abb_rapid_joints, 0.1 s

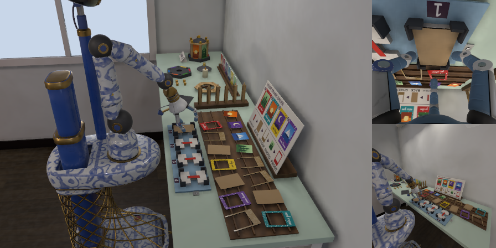R joints 11 -13 31 144 0 25 -42, 361 115 53, 39 1 -92, 41 89 18, 79, tips 0 -48 146, 41 24 146, -40 23 146. Torso joints 439. Base. Camera 208 -1267 895, 9 85 -52, 99 -11 0
MoveAbsJ [10.6,-12.8,31.2,144.1,-0.1,25.2,-42.2], vmax, fine, tool0;
g_MoveTo 78.7;
Set_thumb [0.0,-47.8,146.4];
Set_index [41.3,23.7,146.2];
Set_middle [-40.4,23.4,146.3];
Set_torso [439.4];
Set_base [0.0,0.0,0.0];

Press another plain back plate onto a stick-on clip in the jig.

MoveAbsJ [8.7,-14.2,24.2,142.9,2.6,28.1,-49.8], vmax, fine, tool0;
g_MoveTo 84.8;
Set_thumb [0.0,-51.3,146.4];
Set_index [44.3,25.2,146.2];
Set_middle [-44.4,25.9,146.3];
Set_base [0.0,-0.2,0.0];
